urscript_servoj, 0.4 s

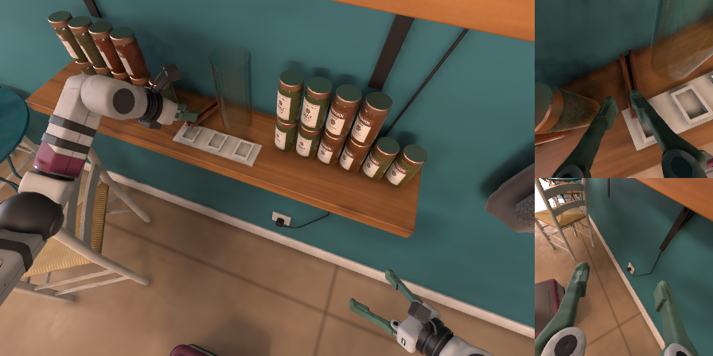R joints 16 44 60 -76 73 -82, 499 -311 832, 46 73 -50, 81 -58 -9, 100. L joints 61 30 53 -147 75 -10, 702 229 979, 66 -13 -74, -19 -98 0, 21. Torso joints 686. Camera 315 -125 1479, 49 18 -86, 36 -93 1
servoj([0.2761, 0.7718, 1.0472, -1.3237, 1.2670, -1.4247]) # right
rq_move(0) # right
servoj([1.0681, 0.5174, 0.9328, -2.5594, 1.3064, -0.1788]) # left
rq_move(202) # left
set_torso([0.686])

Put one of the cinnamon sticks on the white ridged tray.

servoj([0.2793, 0.7704, 1.0421, -1.3258, 1.2685, -1.4258]) # right
servoj([1.0570, 0.5025, 0.9534, -2.5741, 1.3088, -0.1644]) # left
